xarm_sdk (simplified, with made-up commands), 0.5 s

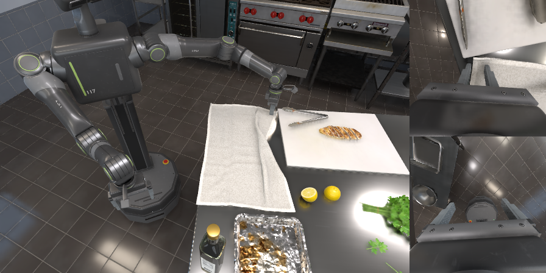R 600 7 71, 0 0 -100, 0 -100 0, 110. L 301 773 16, 5 5 -100, 73 -68 0, 30. Camera 1060 115 834, -64 23 -73, 35 94 -1
right.set_servo_cartesian([600.4, 7.5, 70.5, 179.9, 0.0, 0.0])
right.set_gripper_position(850)
left.set_servo_cartesian([301.1, 773.5, 16.3, -180.0, -4.2, 47.2])
left.set_gripper_position(235)

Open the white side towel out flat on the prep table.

right.set_servo_cartesian([600.7, 7.9, 70.5, 179.9, 0.1, 0.0])
left.set_servo_cartesian([301.0, 774.2, 15.3, -180.0, -4.1, 47.2])
left.set_gripper_position(157)
